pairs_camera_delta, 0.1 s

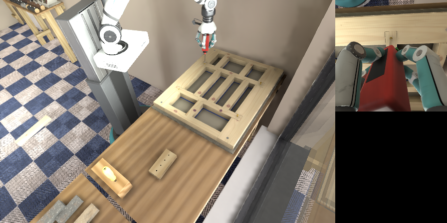R 244 -425 1226, 9 65 75, 99 2 -13, 39, tips 0 -30 147, 23 -7 145, 13 22 146, -18 20 146, -28 -11 147. Base. Camera 900, -11 -63 -77

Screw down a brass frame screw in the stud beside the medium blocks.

position x=+0 y=+4 z=+5 rotation rx=+0.2 ry=+0.3 rz=+0.6 grip=-15 thumb thumb_x=+0 thumb_y=+27 thumb_z=-15 index index_x=-28 index_y=+11 index_z=-19 middle middle_x=-10 middle_y=-26 middle_z=-15 ring ring_x=+10 ring_y=-27 ring_z=-16 little little_x=+35 little_y=+5 little_z=-20
